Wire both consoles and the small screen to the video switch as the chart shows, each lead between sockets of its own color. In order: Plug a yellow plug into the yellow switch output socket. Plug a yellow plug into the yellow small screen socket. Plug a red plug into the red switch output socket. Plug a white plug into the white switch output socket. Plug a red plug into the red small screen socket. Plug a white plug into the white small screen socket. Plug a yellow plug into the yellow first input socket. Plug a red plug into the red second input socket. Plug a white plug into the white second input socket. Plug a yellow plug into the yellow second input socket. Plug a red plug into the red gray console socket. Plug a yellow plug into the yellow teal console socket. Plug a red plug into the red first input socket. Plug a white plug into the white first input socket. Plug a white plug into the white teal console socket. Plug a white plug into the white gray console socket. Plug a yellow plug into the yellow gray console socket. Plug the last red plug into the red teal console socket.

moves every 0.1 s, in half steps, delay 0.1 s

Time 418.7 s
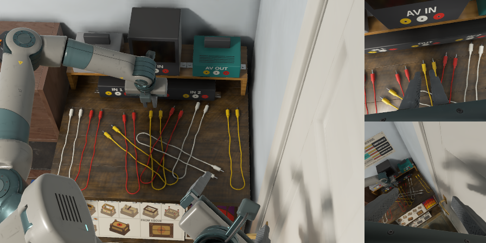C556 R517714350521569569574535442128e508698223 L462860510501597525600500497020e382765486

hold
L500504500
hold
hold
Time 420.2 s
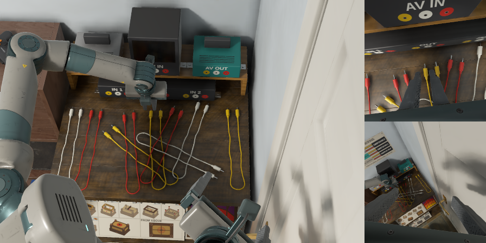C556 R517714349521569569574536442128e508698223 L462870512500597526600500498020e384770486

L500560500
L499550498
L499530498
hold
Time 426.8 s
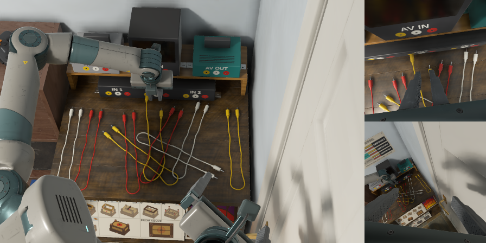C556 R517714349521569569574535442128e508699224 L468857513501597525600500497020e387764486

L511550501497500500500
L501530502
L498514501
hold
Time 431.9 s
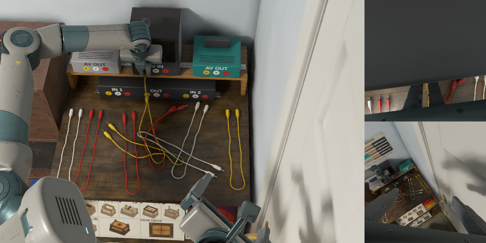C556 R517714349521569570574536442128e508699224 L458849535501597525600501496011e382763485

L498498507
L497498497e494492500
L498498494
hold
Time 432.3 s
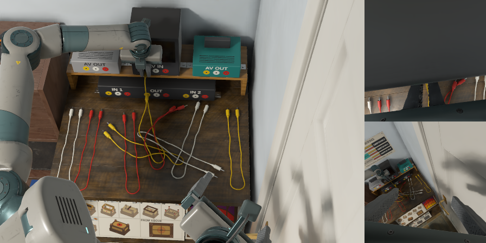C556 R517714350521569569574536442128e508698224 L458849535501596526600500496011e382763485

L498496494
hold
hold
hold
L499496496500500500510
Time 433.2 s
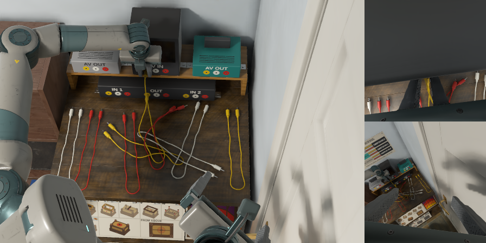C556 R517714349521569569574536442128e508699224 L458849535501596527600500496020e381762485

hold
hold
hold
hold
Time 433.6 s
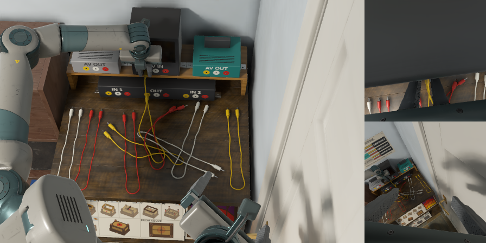C556 R517714350521569569574536442128e508699224 L458849535501596527600500496020e381762485

L498476491
L500456482
L509446458494508500500
L524452437490518501500
L557464429489524502500
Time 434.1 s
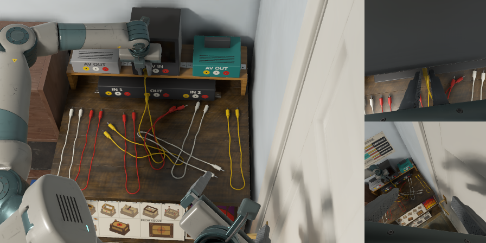C556 R517714350521569569574535442128e508699224 L458844532502596526600500495020e380760485

L593474433489526502500
L618482437489526502500e600490503
L626488441489524502500e613492500
L629494444489526502500e619496494
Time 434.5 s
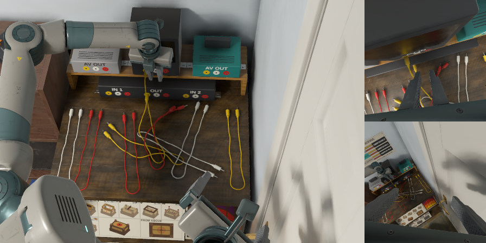C556 R517714350521569569574535442128e508699224 L473839520504598519598500479020e393757485

L623506446489530502500
L601532455488534505500
L575554467488534505500
L538562483488528505500
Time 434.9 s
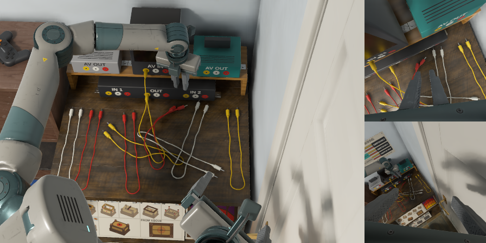C556 R517714349521569569573536442128e508699224 L491841513504599512594500465020e407758484

L513554497491520502500
L497534503
hold
hold
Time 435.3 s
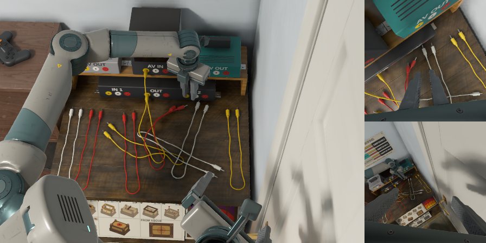C556 R517714349521569569574536442128e508699224 L496850511503600506588500452020e414765483

hold
hold
hold
hold
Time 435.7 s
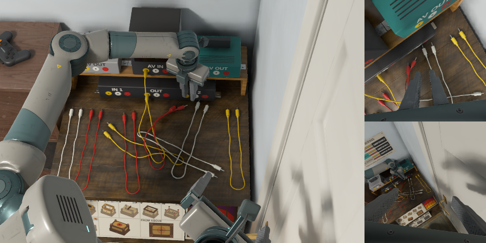C556 R517714349521569569574536442128e508699224 L496851511503600506588500452020e414765483

hold
L497498500
hold
L497498500
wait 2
L491512505501504502500
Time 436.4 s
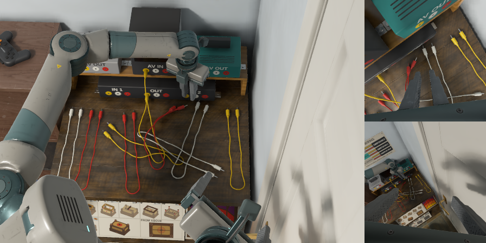C556 R517714349521569569574536442128e508699224 L496851512503600506588500452020e414765483

L479528513500508503500
L466544525501512504500
L455552534501512504500
L449554539501512504500
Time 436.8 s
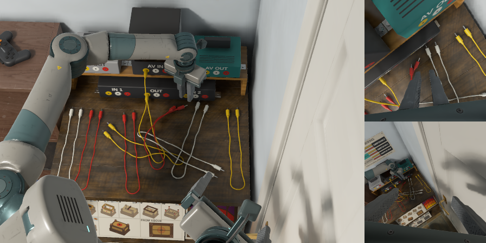C556 R517714349521569569574536442128e508699224 L493856514502600506585502448020e413767484

L449550536500510503500
L458538531501508502500
L469526522501506502500
L482514513
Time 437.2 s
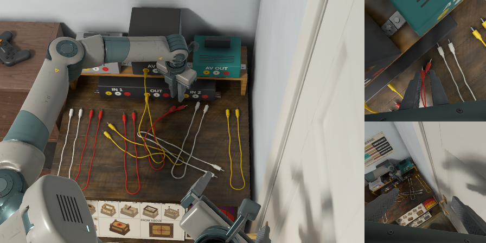C556 R517714349521569569574536442128e508699224 L485864521500600506582503443020e409773484

hold
hold
hold
L490512488497500500497
L480528477492502499500
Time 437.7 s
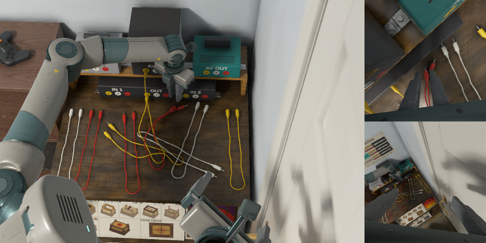C556 R517714349521569569574536442128e508699224 L484865521500600506582504443020e409773484

L475546471490502501500
L478556474490502501500
L487556482
L494548490
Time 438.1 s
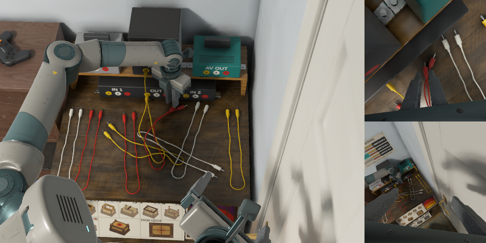C556 R517714349521569569574536442128e508699224 L481872518500600502581501442017e407777485

L498530494499500498500
hold
hold
hold
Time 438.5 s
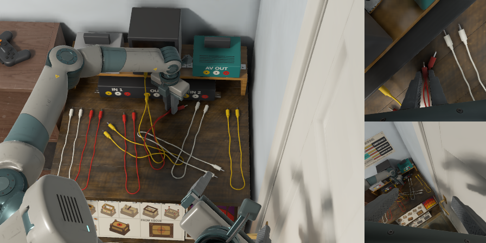C556 R517714349521569569574536442128e508699224 L480878517500600500581500442017e407781484

hold
L499498498500500500483
hold
hold
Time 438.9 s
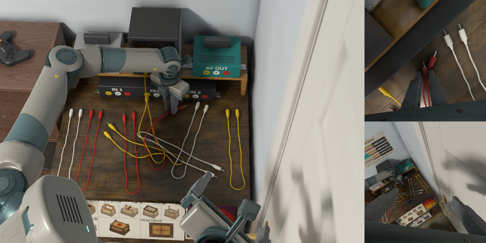C556 R517714349521569569574536442128e508699224 L480878517500600500581500442011e407781484

hold
hold
hold
L499478498
L499454498502498499500e493468504
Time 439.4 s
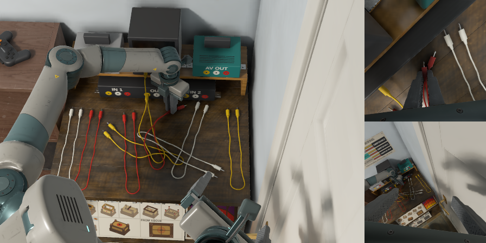C556 R517714349521569569574536442128e508699224 L480878517500600500581500442011e407781484

L500424500506488498500
L495404497510478494500
L485390489516464491500
L473396481522452489500
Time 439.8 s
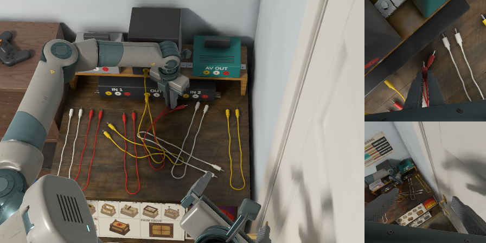C556 R517714349521569569574536442128e508699224 L480866517502600504585500448011e401771486

L467458486525444489500
L468532496526442491500
L478586511525448492500
L491600521522456494500
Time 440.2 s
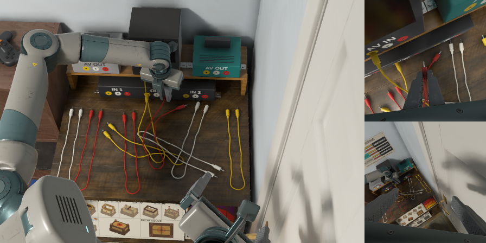C556 R517714349521569569574536442128e508699224 L475861515504598520597501477011e393769486

L498578528517468496500
L501552528511480498500
L498524523507490499500
L499508514
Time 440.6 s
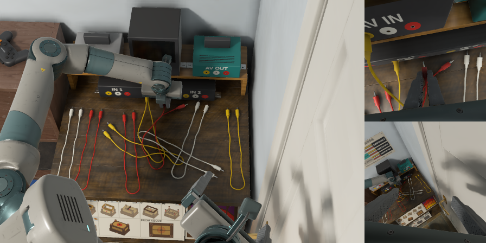C556 R517714350521569569573536442128e508699224 L474874520502596529600500495011e397775486

L499502511
L499498511
L501498513
L501498513
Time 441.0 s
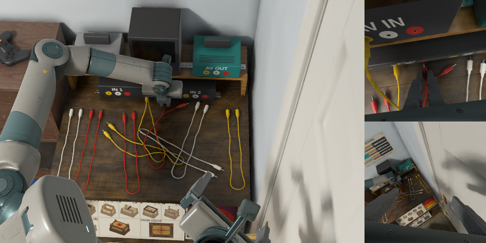C556 R517714349521569569574536442128e508699224 L474875522501595530600500495011e398776486

L501498513
L499500511
hold
hold
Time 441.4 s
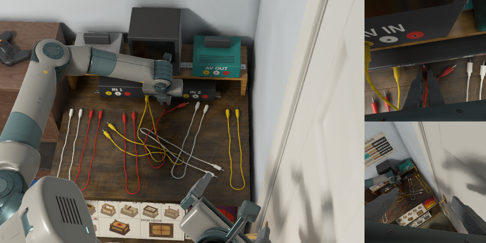C556 R517714349521569569574536442128e508699224 L475875523501595530600500496011e398776486

L498500504
hold
hold
L498500507
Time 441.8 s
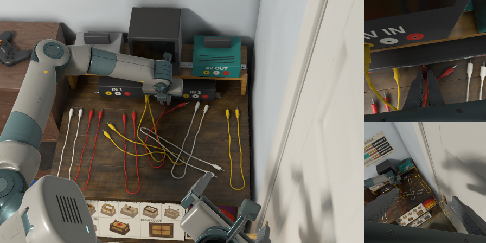C556 R517714349521569569574536442128e508699224 L475875524501595530600500495011e398776486

L497498515
L500498524
L499498530
L499498530
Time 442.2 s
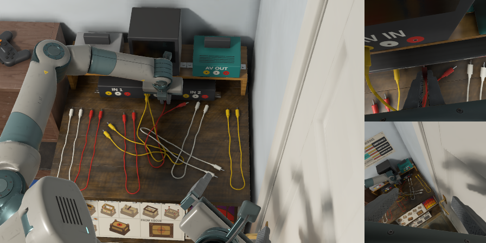C556 R517714349521569570574536442128e508699224 L475875525501596528600501495011e399776485

hold
L498498513
L498498501
L497498497
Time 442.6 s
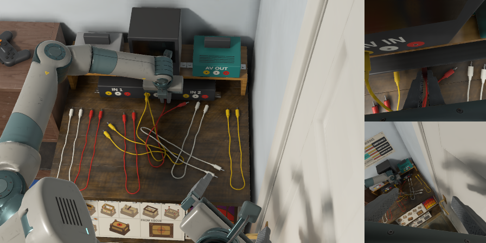C556 R517714349521569569574536442128e508699224 L475875525501596528600501495011e399776485

hold
L497496497
L497496497
hold
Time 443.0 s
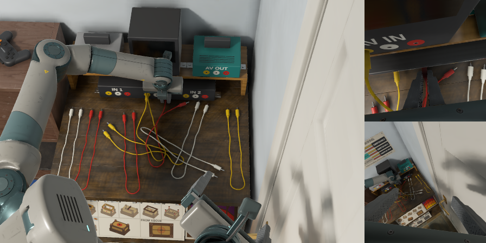C556 R517714350521569569574536442128e508699224 L475875525501595530600500495011e398776486

hold
L499496498500498500510
L497496500500498500509
hold
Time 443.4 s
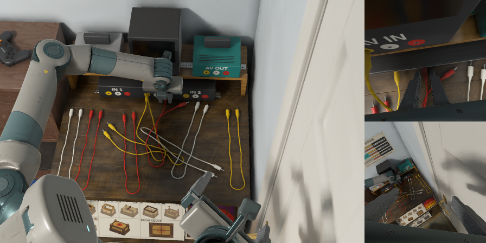C556 R517714349521569569574536442128e508699224 L474875525501596530600500496020e398776486

L500498500
hold
hold
hold
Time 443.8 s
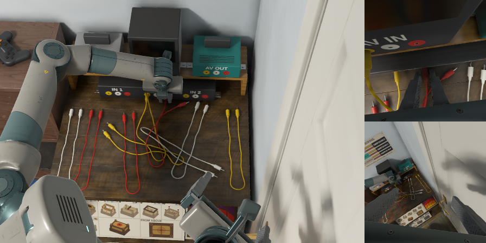C556 R517714349521569569574536442128e508699224 L475875526501596530600500496020e398776485

hold
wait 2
L498476491
L497450484500502500500e489468502
L497418476500504500500e480448504
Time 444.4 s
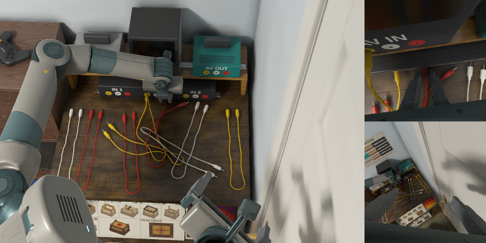C556 R517714350521569569574536442128e508699224 L475873525501595530600500496020e398776486

L498398467500506500500
L500382460499510498500
L506374458497512500500
L532382464496514501500
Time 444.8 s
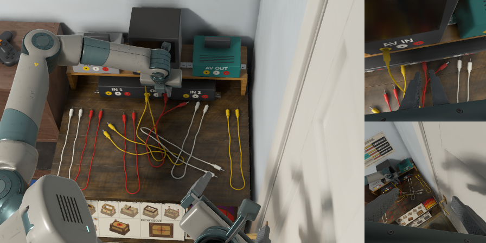C556 R517714349521569569574536442128e508699224 L475854519503595530600499491020e392764486

L567402471497516503500
L603440482497516503500
L624478493498514501500
L617528507497514500500
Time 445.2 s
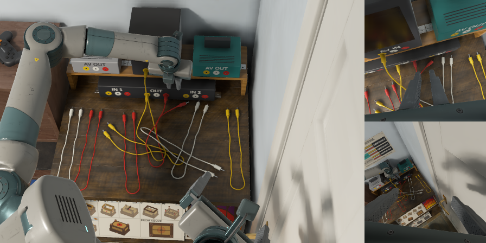C556 R517714349521569569574535442128e508699224 L486842516505596528599500483020e398759485

L597566517497516500500
L562598526497514500500e575558485
L533606529500512500500e553562488
L512594526502510499500
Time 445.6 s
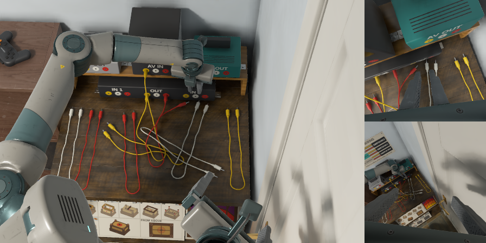C556 R517714349521569569573536442128e508699224 L502853519506597525597500475020e416765483

L503574519502508499500
L499544511
hold
hold
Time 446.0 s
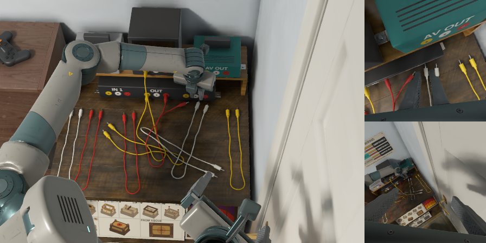C556 R517714349521569569574536442128e508699224 L503864522507597525596500471020e420773482

hold
hold
L497516500
L497536500
L499556498500502500500
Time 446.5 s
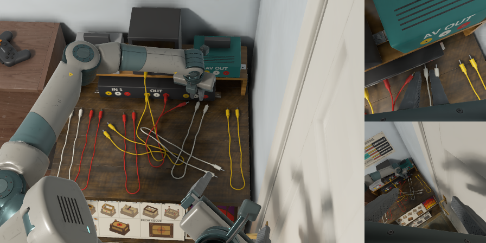C556 R517714349521569569574536442128e508699224 L503866522507597525596500471020e421775482

L499564498
L499562498
L497550500
L497530500
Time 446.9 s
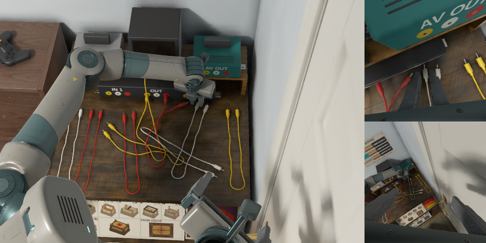C556 R517714349521569569573536442128e508699224 L503877522507597525596500470020e423781481

hold
hold
hold
L499498498500500500480
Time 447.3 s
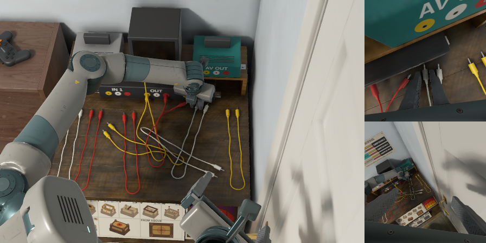C556 R517714349521569569574536442128e508699224 L503879522507597525596500470020e423782480

hold
hold
L499498498
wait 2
L496476493
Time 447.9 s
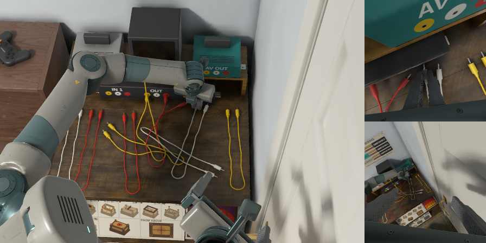C556 R517714349521569569574536442128e508699224 L503880522507597525596500470011e423782480

L494450487
L493420480500498500500
L489398475500496500500
L488380468500492500500
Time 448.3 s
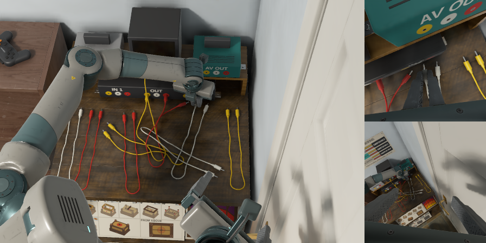C556 R517714349521569569574536442128e508699224 L502869519507596525596500471011e419775482

L484370466500490500500
L472370471500488500500
L455378481500488500500e450422506
L422408502500488500500e427444510
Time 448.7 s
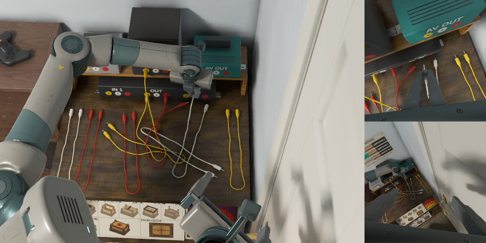C556 R517714349521569569574536442128e508699224 L498848515506596527597500477011e412763484

L395440522500488500500e407464512
L372474539498488501500e393486511
L369494547500488500500e390500508
L378526542500488500500e403516504
